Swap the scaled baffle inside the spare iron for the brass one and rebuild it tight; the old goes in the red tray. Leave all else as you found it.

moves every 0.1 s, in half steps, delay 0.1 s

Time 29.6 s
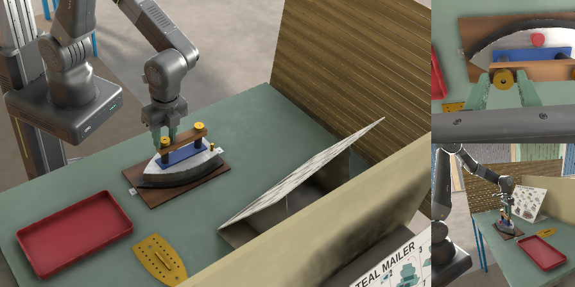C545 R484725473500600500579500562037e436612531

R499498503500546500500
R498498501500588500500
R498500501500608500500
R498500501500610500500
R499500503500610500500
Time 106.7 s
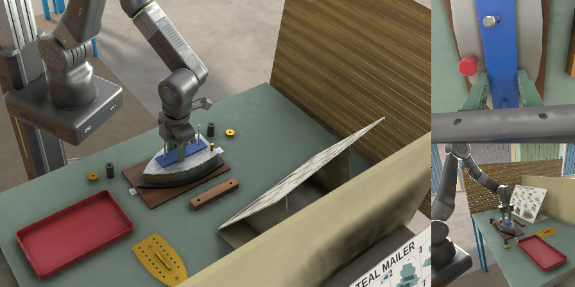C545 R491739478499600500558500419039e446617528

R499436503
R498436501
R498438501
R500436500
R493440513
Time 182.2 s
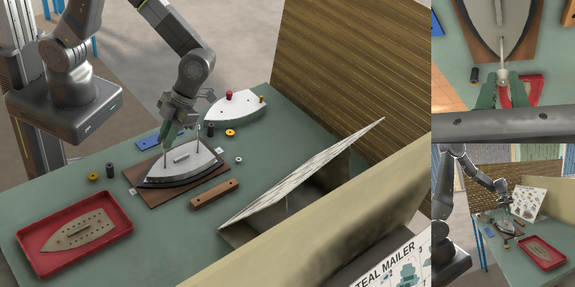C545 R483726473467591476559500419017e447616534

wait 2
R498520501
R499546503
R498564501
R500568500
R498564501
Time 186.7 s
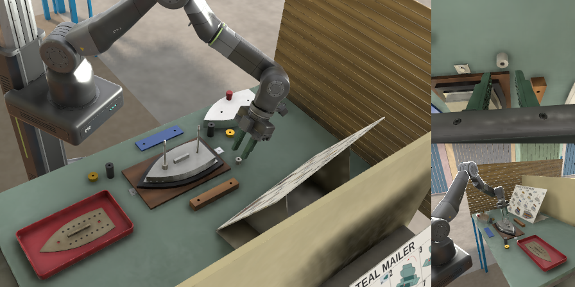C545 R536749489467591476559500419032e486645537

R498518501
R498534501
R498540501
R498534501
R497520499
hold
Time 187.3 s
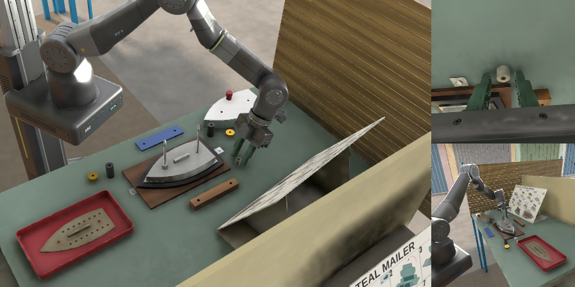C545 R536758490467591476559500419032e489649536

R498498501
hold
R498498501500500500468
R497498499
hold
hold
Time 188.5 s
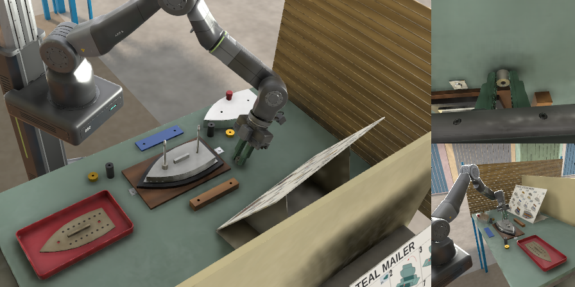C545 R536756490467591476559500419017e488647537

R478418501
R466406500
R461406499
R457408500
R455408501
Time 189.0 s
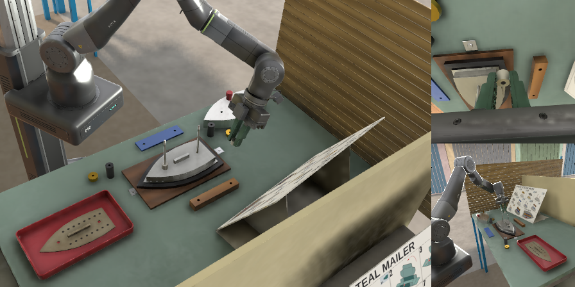C545 R529733489468592476559500419017e474632539

R453408501
R448414501
R432444500
R418478499
R429516499
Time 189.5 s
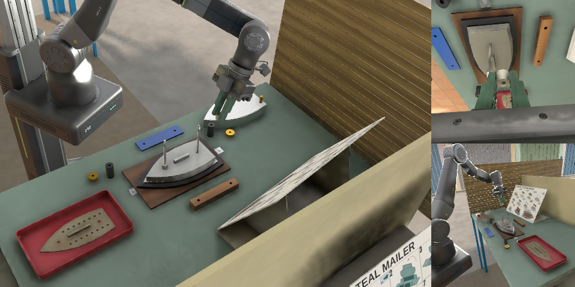C545 R514714489468591476559500419017e457619541

R455538501
R480534501
R494518501
hold
hold
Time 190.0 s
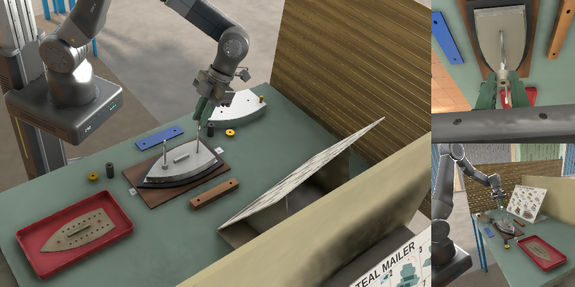C545 R505720489467591476559500419017e456619541

hold
R498500501
R498504501
R497508499
R497510499
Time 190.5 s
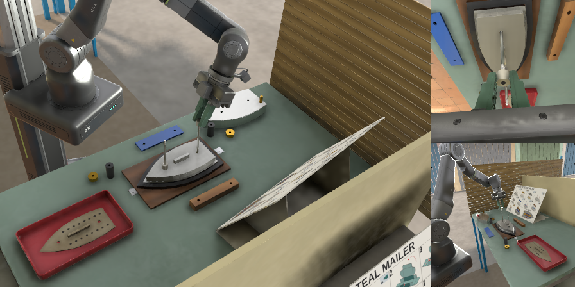C545 R505721489467591476559500419017e457619541

R498510501
R498510501
R498510501
R498510501
R498510501
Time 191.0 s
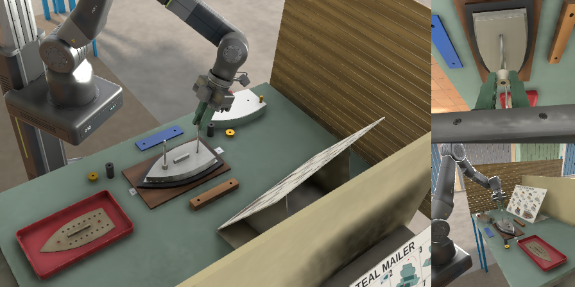C545 R505724489467591476559500419017e458620540

R498510501
hold
hold
hold
R498524501
R498548501
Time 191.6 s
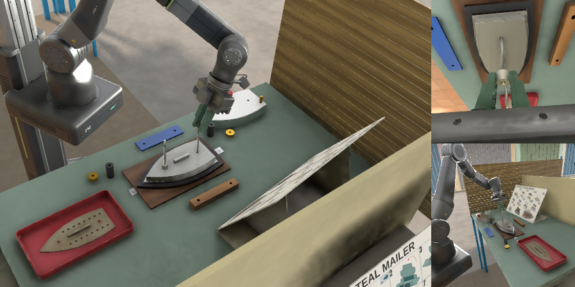C545 R506726489467591476559500419017e460621540

R500564500
R498566501
R498564501
R498554501
R497540499
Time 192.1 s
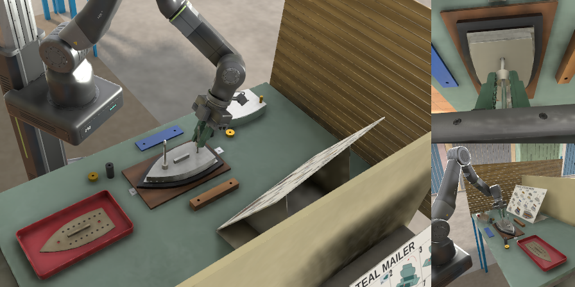C545 R506744489467591476559500419017e468627537

R497522499
R498510501
hold
hold
R498500501500500500519
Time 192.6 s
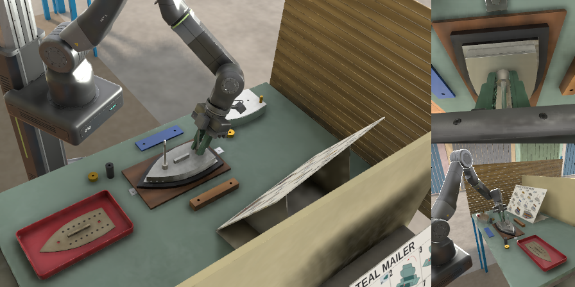C545 R505748489467591476559500419017e470629537

hold
hold
hold
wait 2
R498494501
R498472501
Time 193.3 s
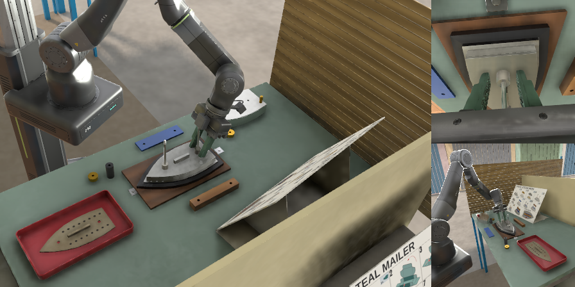C545 R505748489467591476559500419036e470629537

R498446501
R498420501
R497400499
R497392499
R500396504
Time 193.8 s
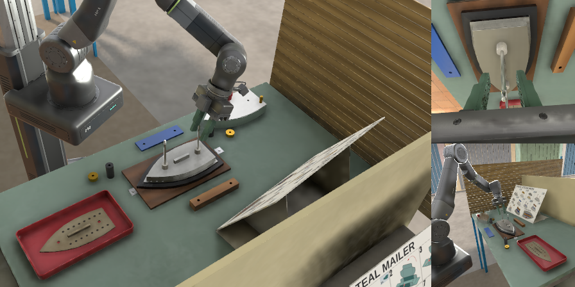C545 R505726489467591476559500419036e459620540

R511418533504500495500
R523448565508500489500
R531484588509500488500
R534514597509500488500
R535532599509500486500
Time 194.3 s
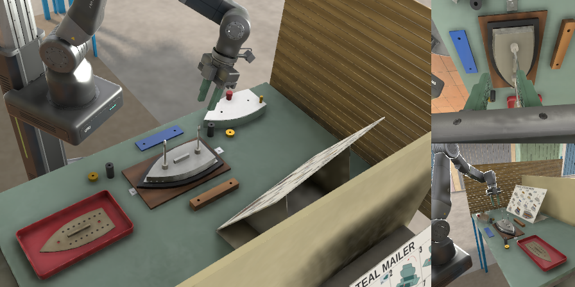C545 R512716506475595482559500420036e452615548

R534538597509500486500
R534540597511500487500
R534542597511502487500
R533540596510502485500
R533542596510500485500
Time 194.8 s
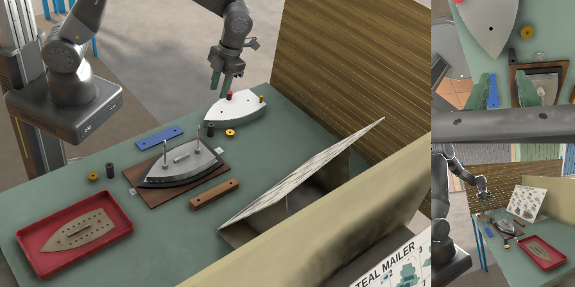C545 R521727533487599490559500419036e455616557

R531546592510500485500
R531548583510500485500
R523544560511500487500
R513538536509500488500
R503522514507500492500
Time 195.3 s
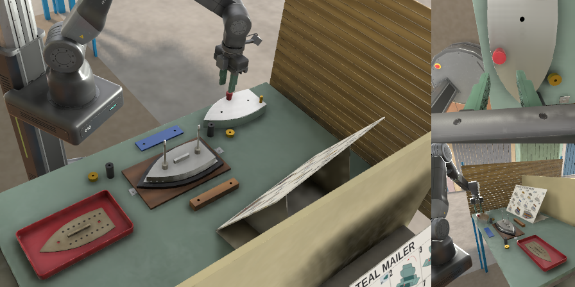C545 R528739552498600498559500419036e460619563

R499506503
hold
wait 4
R496498497
hold
hold
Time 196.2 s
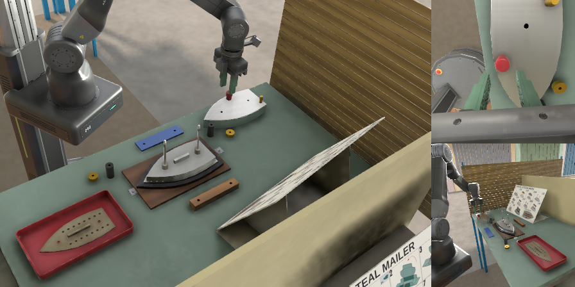C545 R528740552500600500559500419036e460619562

hold
R506520506
R512540509
R511548508
R505542504
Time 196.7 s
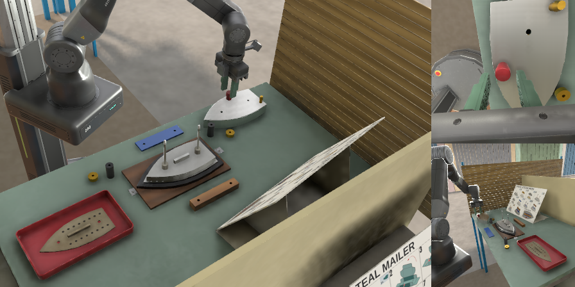C545 R530747553499600500559500419036e465623564

R501526502
hold
hold
hold
R497498499499500498464
hold
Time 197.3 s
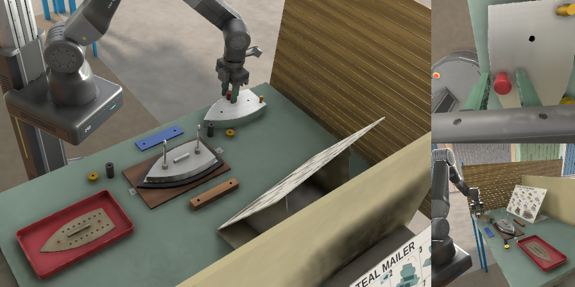C545 R531750554500600500559500419036e468625564

hold
hold
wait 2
R497494499
R497476499
R497456499
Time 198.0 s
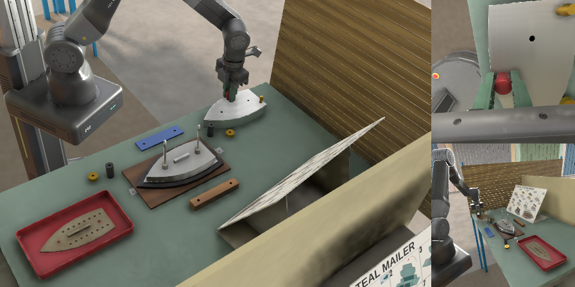C545 R531749554500600500559500419021e466624564

R497436499
R496422497
R488410486
R480406472
R471406459
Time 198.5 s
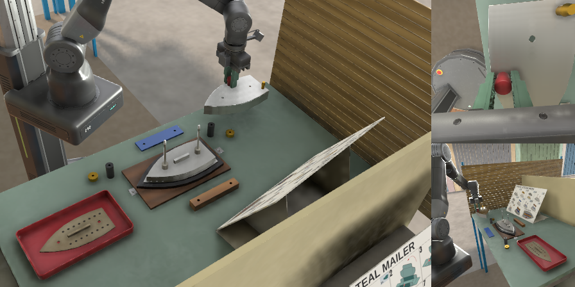C545 R529730552500600500559500419021e454616562

R465410451
R459418440
R454430432500500500500
R448448424
R442464418
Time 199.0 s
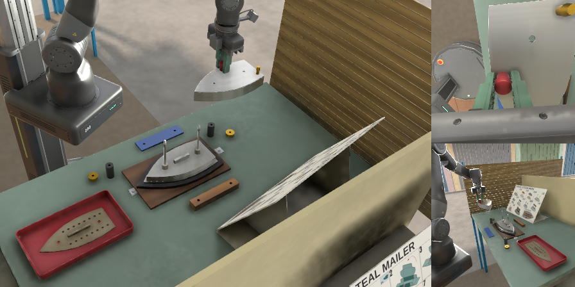C545 R520709536500600500559500419021e437609555

R439480412
R438490411
R440498410
R440500410
R438500411
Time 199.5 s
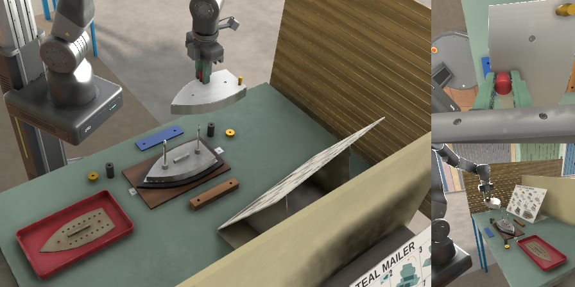C545 R504705512500600501559500419021e429607550

R439504412
R444520417
R452538428
R472558456
R490568485
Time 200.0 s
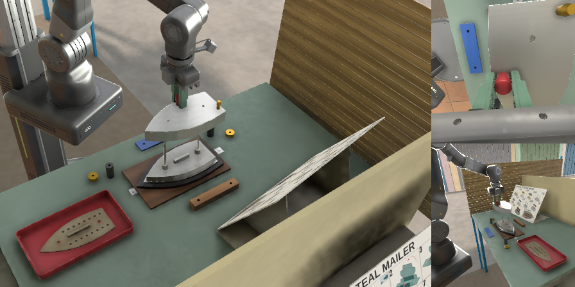C545 R490711491500600501559500419021e430608543

R498550501
R499522503
hold
hold
hold
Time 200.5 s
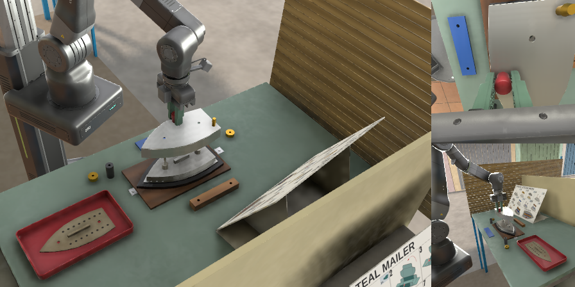C545 R490720490500600500559500419021e433609541

hold
hold
R501498502
hold
R499498503
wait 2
R498500501
R500504500
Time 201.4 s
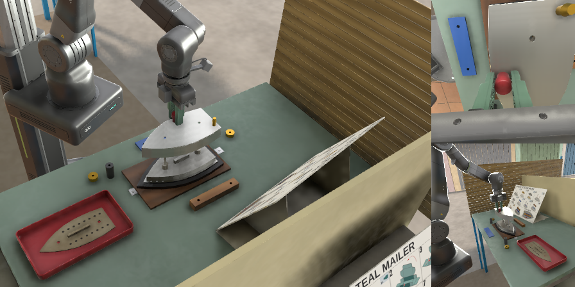C545 R490720490500600500559500419021e433609541

R500508500
R500508500
R498508501
R498510501
R498510501
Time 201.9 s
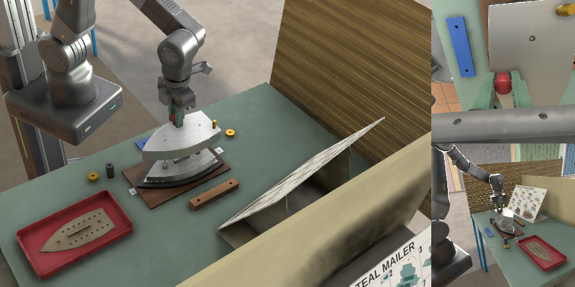C545 R490723490500600500559500419021e435609540

R498510501
R498508501
R498508501
R498508501
hold
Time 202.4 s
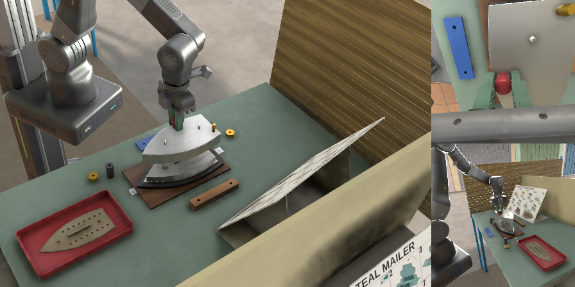C545 R490726490500600500559500419021e436610539

R498500501
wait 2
R498516501
R498536501
R498550501
R500554500
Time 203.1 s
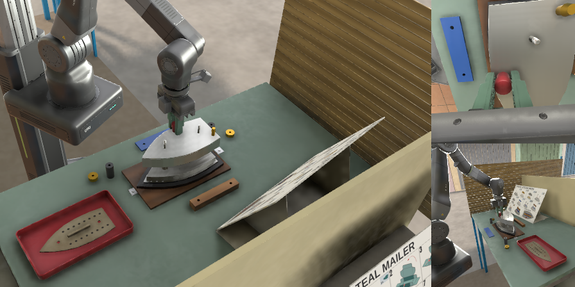C545 R490732490500600500559500419021e440612537

R498552501
R498544501
R498530501
R498518501
R498508501
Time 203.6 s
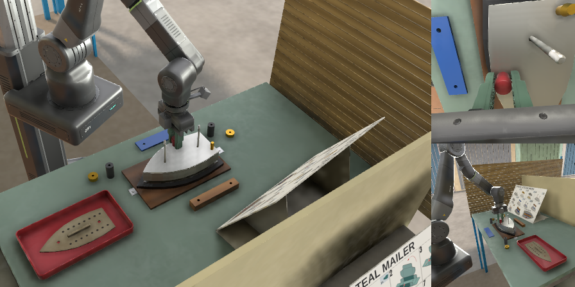C545 R490744490500600500559500419021e447616533

hold
R498500501500502500500
hold
hold
R498500501500500500533
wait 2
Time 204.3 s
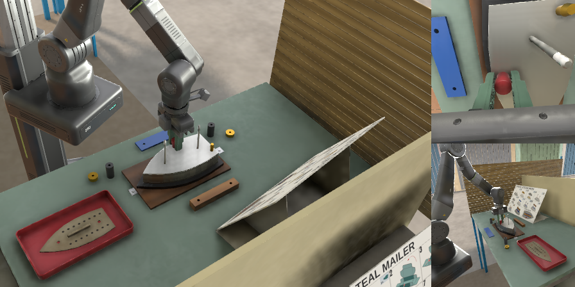C545 R490744490500600500559499419022e447616533

hold
hold
hold
R498496501
R498480501
R498456501
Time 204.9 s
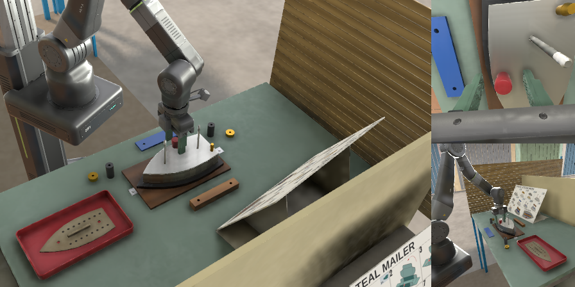C545 R490743490500600500559500419054e446615534

R499432503
R499414503
R498406501
R495410503
R482436521
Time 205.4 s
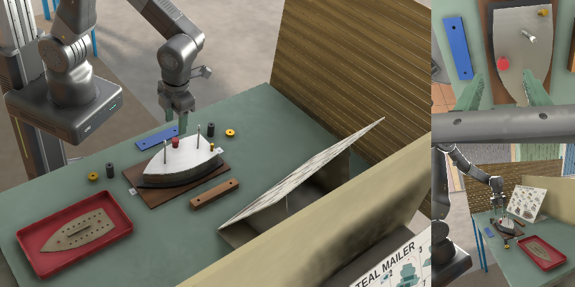C545 R490721490501600500559499419054e433609541

R465470541
R457520551
R457562551
R461584546
R464588542
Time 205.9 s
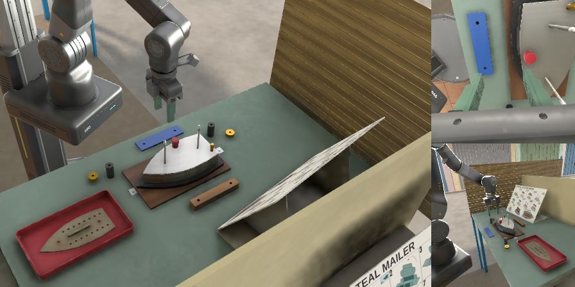C545 R480728502500600500559499419054e428607546

R468590538
R472588533
R480572522
R489548513
R494524506
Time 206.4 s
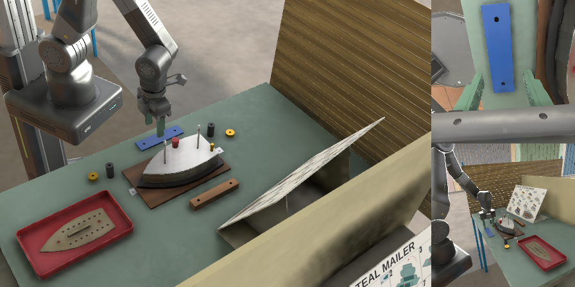C545 R473749509500600500559500419054e439611542

hold
hold
hold
R500518500
R500536500
R500542500
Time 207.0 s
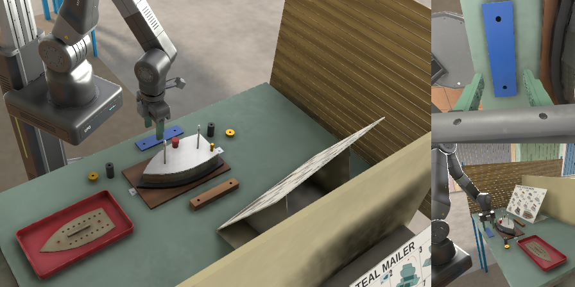C545 R473753509500600500559500419054e444613540

R498534501
R498520501
hold
hold
hold
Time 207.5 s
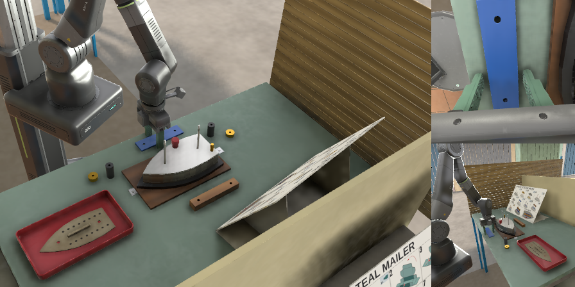C545 R473759509500600500559500419054e449615538

R500498500500500500460
R500498500500500500460
R498500501500500500460
R498500501
R498500501500500500460
R500498500500500500490
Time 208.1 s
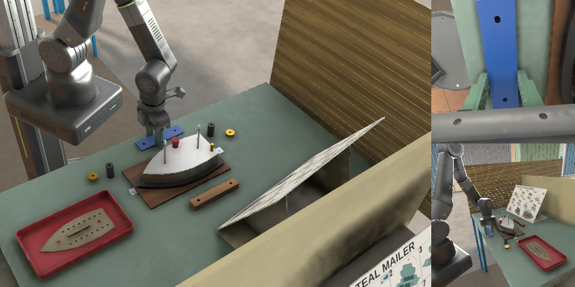C545 R473759509500600500559500419039e449615538

R498490501500500500490
R498474501500500500490
R502450495
R509424486
R512410475
R518406465
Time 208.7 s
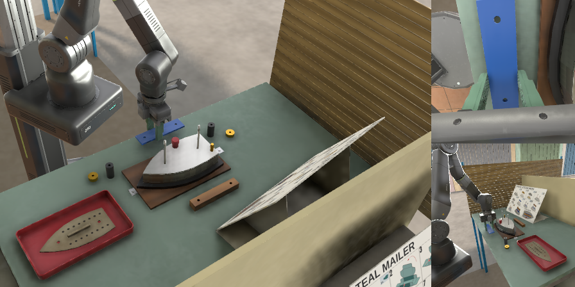C545 R475746507500600500559500419039e436609543

R521408459
R523410458
R525412454
R528416451
R533434439
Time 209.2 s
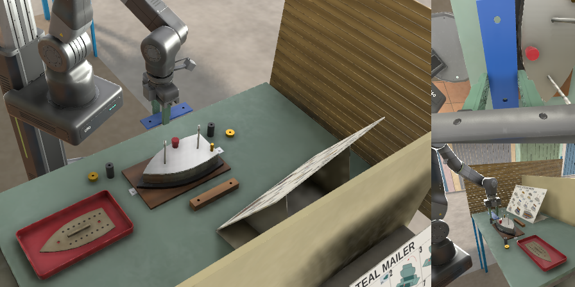C545 R481721496500600500559500419039e426606545

R542462425
R542498425
R531530444
R515538469
R506524490
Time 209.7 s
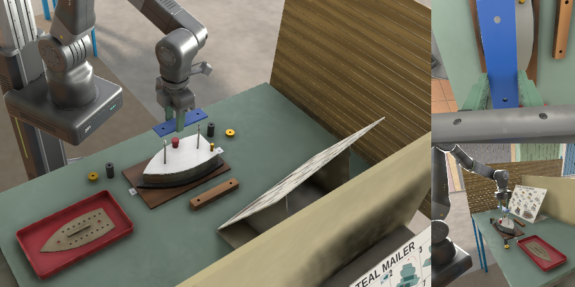C545 R491719479500600501559501419039e437611535

R500508500
hold
hold
R498500501
hold
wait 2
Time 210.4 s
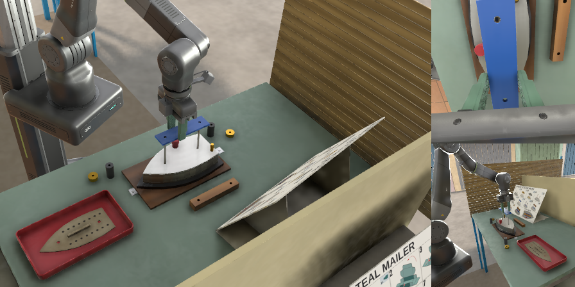C545 R491721478500600500559500419039e438611534

R498502501
R498508501
R499510503
R499510503
R498510501
R498510501
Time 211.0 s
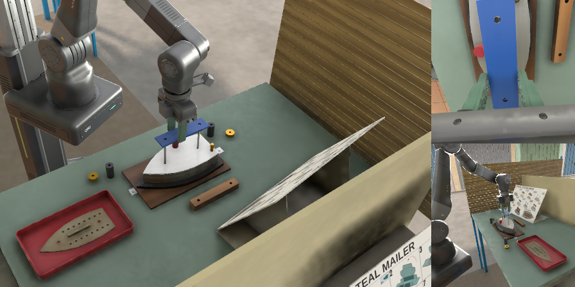C545 R491723478500600500559500419039e439612534

R498510501
R499510503
R498510501
R498508501
R496506502
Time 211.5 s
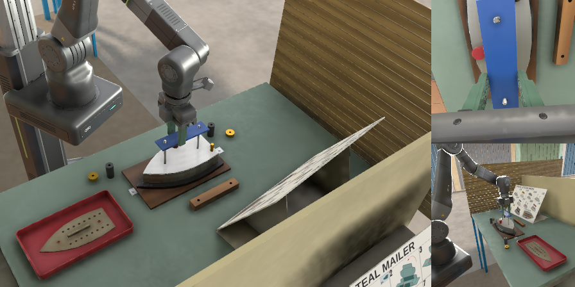C545 R491726478501600500559500419039e440613533

hold
hold
hold
R498502501497500504500
R496504502496500505500
R496504502494500506500
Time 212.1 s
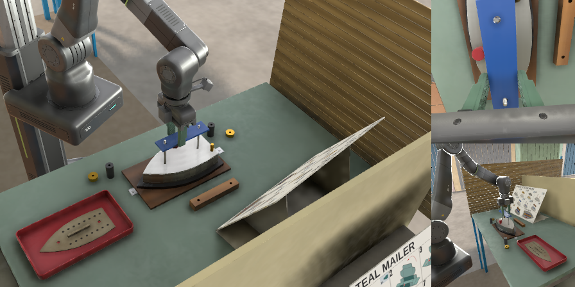C545 R491727478501600500559500419039e440613533

hold
hold
R498496501
R498494501
hold
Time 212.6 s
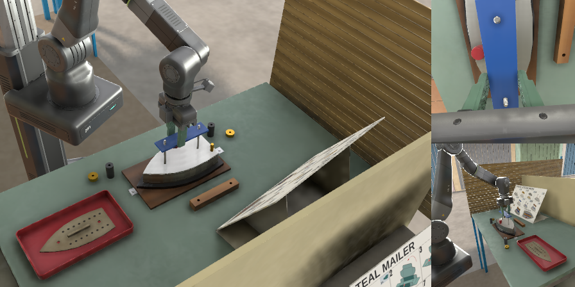C545 R491727478498600498559499419039e440613533

hold
R498516501
R498534501
R498548501
R498552501
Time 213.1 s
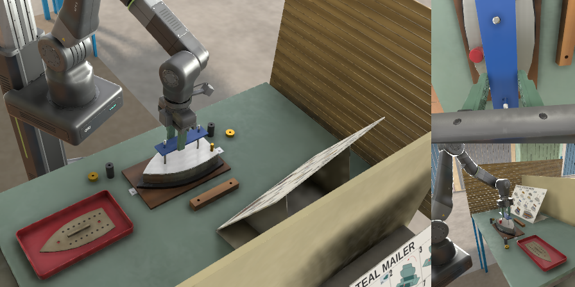C545 R491733478498600498559499419039e444615531

R499548503
R499540503
R498530501
R498520501
R498510501
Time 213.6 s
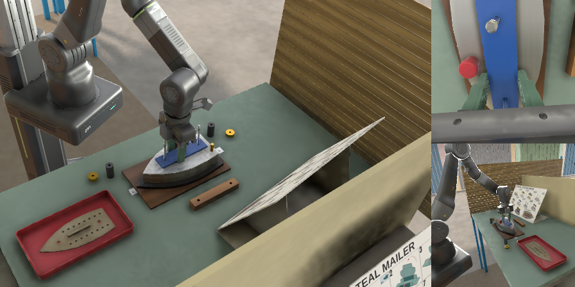C545 R491744478498600498559499419039e449618528

hold
hold
R498498501500500500515
hold
hold
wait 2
